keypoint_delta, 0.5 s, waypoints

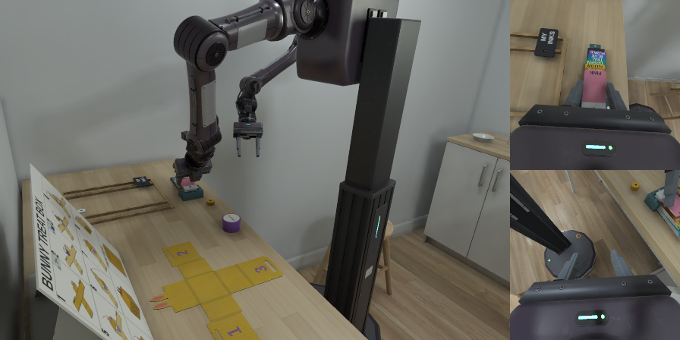R 1 474 1328, 8 75 -66, -99 -1 -13, 59. L -203 513 1148, -31 74 60, 88 -2 48, 44. Base. Camera 1379, 2 38 93, 100 -5 0

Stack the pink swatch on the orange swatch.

R499501501502498499502499499 L500509499489501495509500506 B500500500
